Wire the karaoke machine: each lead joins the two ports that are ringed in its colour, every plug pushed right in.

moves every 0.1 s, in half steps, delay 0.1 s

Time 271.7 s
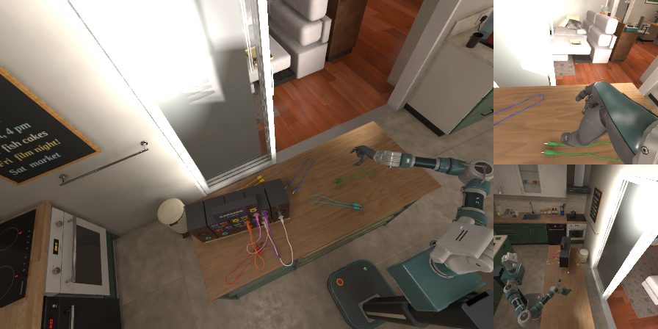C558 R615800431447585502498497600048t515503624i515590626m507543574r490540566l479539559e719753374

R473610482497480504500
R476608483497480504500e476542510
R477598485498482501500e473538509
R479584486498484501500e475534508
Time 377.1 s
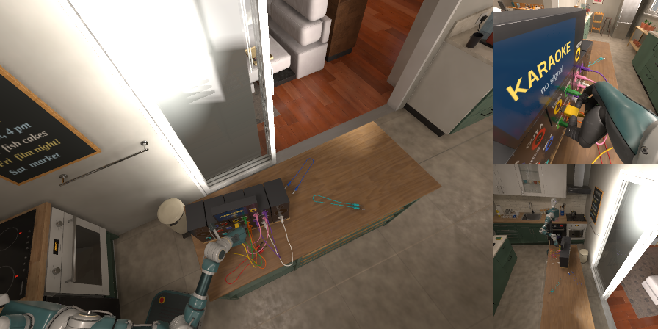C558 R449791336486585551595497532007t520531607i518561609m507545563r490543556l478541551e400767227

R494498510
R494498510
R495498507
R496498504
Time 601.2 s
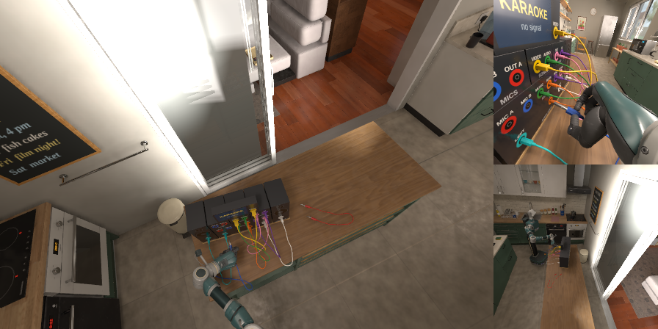C558 R439807314509582557595475521002t518534607i518556609m506545563r490543556l478542551e470766225

R490516547498504496500t502516491
R492504533
R494498519t502514493i502486491
R496498506t502509496i501490494m500501499
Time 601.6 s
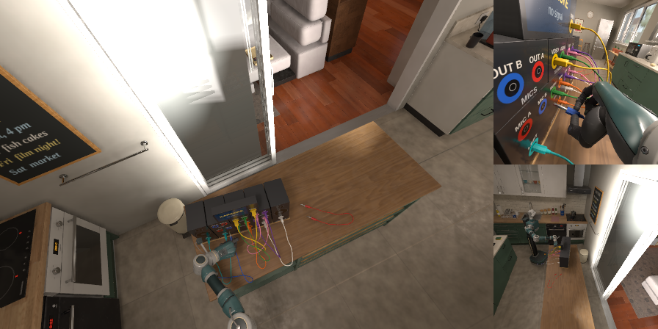C558 R438812325514583555594472518002t518534607i520556609m506545563r490543556l478542551e460766232

Rt502507497i501492495
hold
hold
R497498499493498499500t501508496m500500501
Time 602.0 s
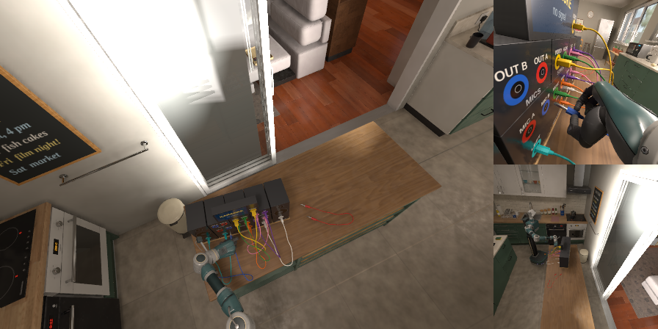C558 R438812326514583555594472518002t518534607i518556609m506546562r490543556l478542551e459766232

R496498500485494496500
R496498502482492496500
R496500502482492496500
R498498501482494496500
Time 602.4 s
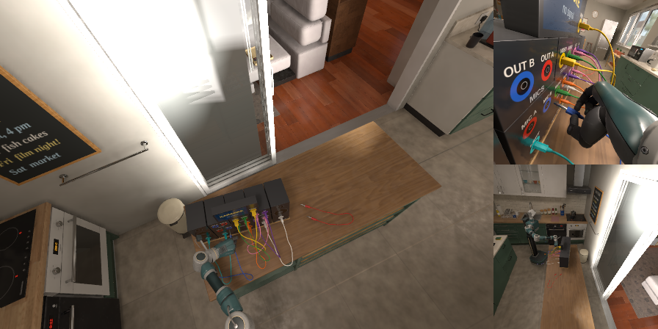C558 R438812327513587548593472524002t518534607i518556609m506546563r490543556l478542551e458765233

R496498500482494496500
R496498500489496496500
hold
hold
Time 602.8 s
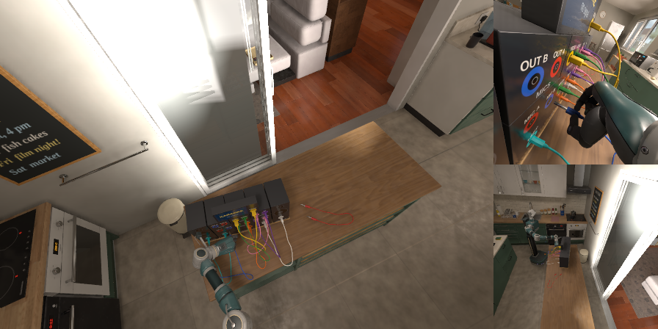C558 R437813327514591539591473530002t518534607i518556609m506546563r490543556l478542551e456764234

R500498496500500500500
hold
hold
R497498499
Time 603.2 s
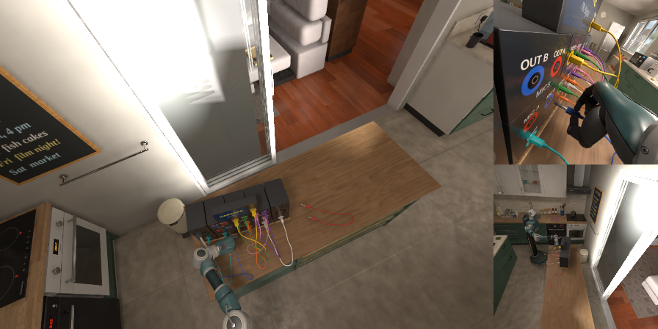C558 R438813327514591539591473531002t518534607i518556609m506546563r490543556l478542551e457764234

hold
R496500502
R497502504499502498500
R497502504
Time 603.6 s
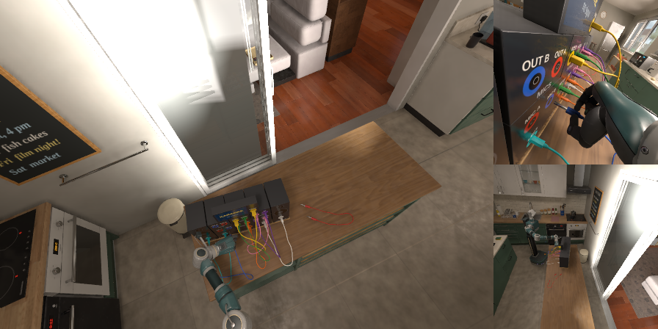C558 R437813327514591539591473530002t518534607i518556609m506546563r490543556l478542551e456764234

R497500504499502498500
R497498504500502500500
R496498504
R496498504
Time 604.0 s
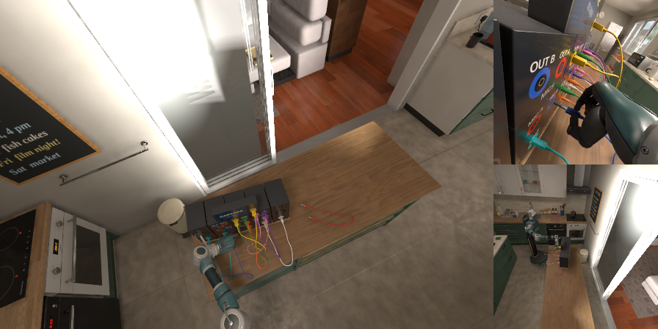C558 R437813329515591538592473529002t518534607i518556609m506546563r490543556l478542551e454764235

R496498506
R496498506
R496498504
R496498504503500501500
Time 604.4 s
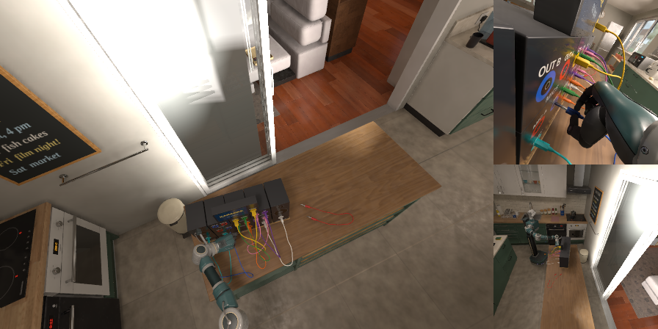C558 R437813330515591538592473529002t518534607i518556609m506546563r490543556l478542551e453764236

R496498504504500500500
R496496504505500502500
R496496504505500502500
R497496504505500502500
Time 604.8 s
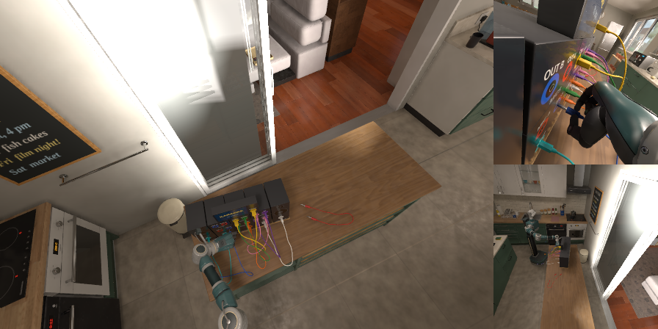C558 R436813332514590540592473528002t518534607i518556609m506546563r490543556l478542551e452765236

R496496504506500499500
R496496504504500500500
R496498504504500500500t502509496i502490494
R497498499500500500500t502511495i502489493
